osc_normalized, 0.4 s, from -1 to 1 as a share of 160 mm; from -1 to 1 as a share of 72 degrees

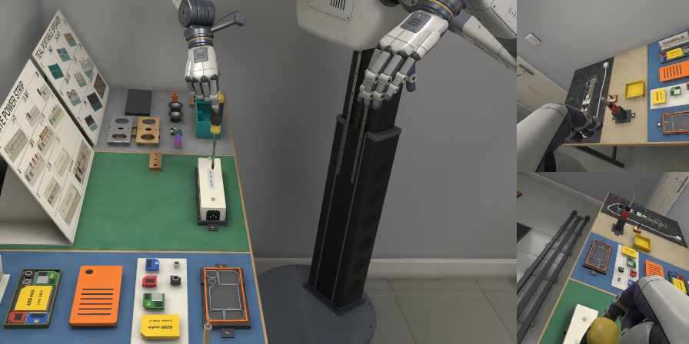R 415 -45 242, -20 18 -96, 63 77 2, 15, tips 15 26 124, 15 67 125, 6 45 63, -10 43 56, -22 41 51. L 427 451 468, 0 0 -100, -100 0 0, 96, tips 15 12 123, 21 -106 124, 4 -106 125, -13 -107 122, -28 -104 102. Base. Camera 1243 1060 846, -58 -65 -49, -78 62 10

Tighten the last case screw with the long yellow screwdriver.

[0.000, 0.000, 0.000, 0.000, 0.000, 0.000, 0.99, 0.000, 0.000, 0.000, 0.000, 0.000, 0.000, 0.000, 0.000, 0.000, 0.000, 0.000, 0.000, 0.000, 0.000, 0.000, 0.000, 0.000, 0.000, 0.000, 0.000, 0.000, -1.00, 0.000, 0.000, 0.000, 0.000, 0.000, 0.000, 0.000, 0.000, 0.000, 0.000, 0.000, 0.000, 0.000, 0.000, 0.000, -0.189, -0.306, 0.001]
